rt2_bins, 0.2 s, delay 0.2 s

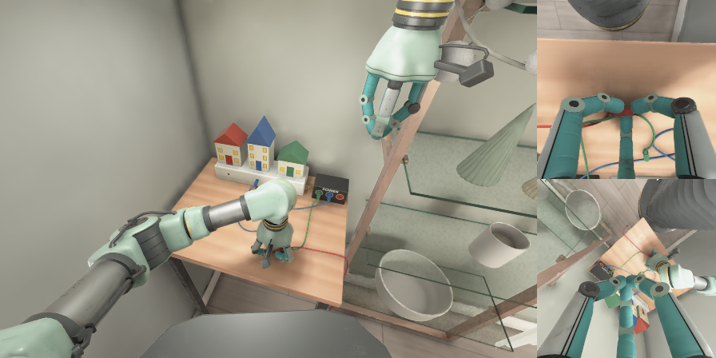R 446 -206 408, 0 -1 -100, 0 100 -1, 0, tips 0 -8 147, 6 3 147, -7 3 147. L 445 -36 11, 3 -1 -100, -22 98 -2, 13, tips 0 15 131, 13 -5 132, -12 -7 133. Base. Head -2 43. Camera 109 -4 612, 73 -3 -68, -4 -100 0

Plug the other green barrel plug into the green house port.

0 128 128 128 128 128 128 254 128 128 128 128 128 128 128 128 128 128 128 128 128 128 128 255 128 128 128 128 128 128 128 128 128 128 128 128 128 128
